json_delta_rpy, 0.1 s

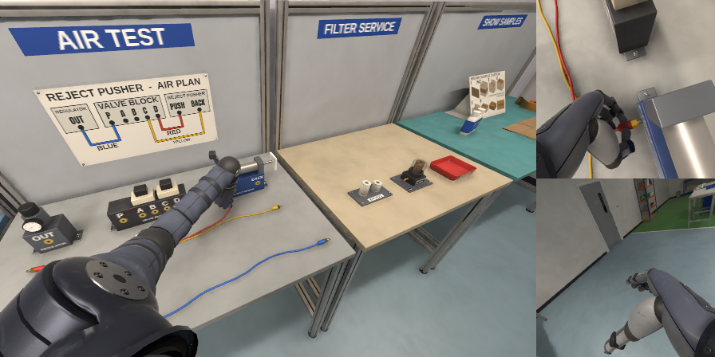R 383 -402 523, 80 -16 -57, -19 -98 0, 96, tips 15 -12 123, 21 106 124, 4 106 125, -13 107 122, -28 104 102. L 545 563 34, 63 11 -77, 75 -33 57, 2, tips 17 -34 106, 18 -58 107, 6 -45 63, -10 -43 56, -22 -42 51. Base. Head 37 38. Camera 118 51 645, 63 47 -62, 60 -80 0

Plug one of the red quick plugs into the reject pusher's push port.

{"left": {"grip": 0.00, "thumb": {"thumb_x": 0.6, "thumb_y": -2.1, "thumb_z": -1.5}, "index": {"index_x": 1.0, "index_y": 2.0, "index_z": -1.5}}}
